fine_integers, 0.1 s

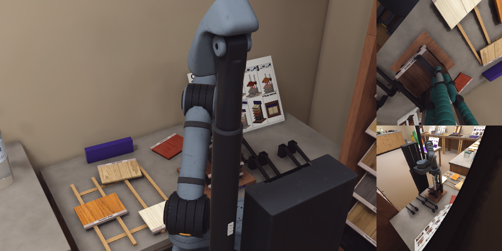R 488 -130 148, 15 0 -99, 0 100 0, 22. Base. Camera -566 543 1037, 73 -43 -53, -51 -86 0
48829,-13010,14832,5,29932,-73,2220,0,0,0

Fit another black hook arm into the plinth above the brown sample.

48829,-13010,14883,0,29943,-68,4438,0,0,0
